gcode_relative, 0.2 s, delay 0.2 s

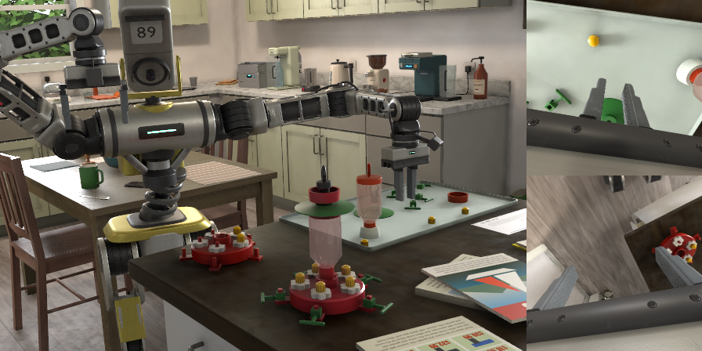R 291 -178 305, 0 0 -100, 0 100 0, 110. L 428 516 73, 2 -1 -100, 14 -99 1, 25. Base. Camera 1742 -346 486, -91 34 -22, 36 93 -5

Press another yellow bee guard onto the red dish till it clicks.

T2 G91 G1 X9.3 Y12.2 Z-14.2 A-0.4 B0.6 C0.0 S24.7
